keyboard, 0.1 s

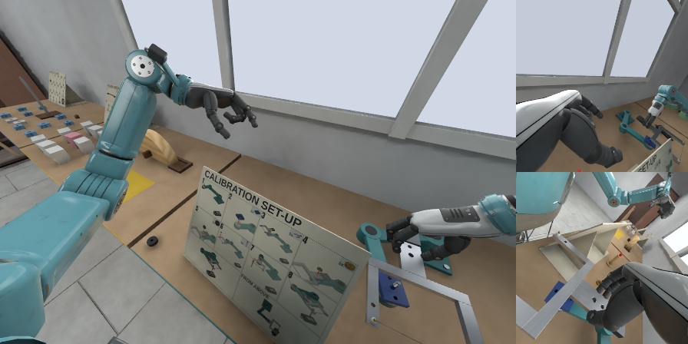R 327 359 180, 1 100 -1, -89 2 45, 34, tips 16 23 124, 22 71 126, 4 72 125. L -41 166 369, 56 58 -60, -73 0 -68, 43, tips 15 -7 124, 15 -87 126, 6 -43 74. Base. Head 17 39. Camera 551, 0 63 78, 100 0 0

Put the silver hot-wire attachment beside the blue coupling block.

R> a7 f7 s11 q4 x15 L> x1
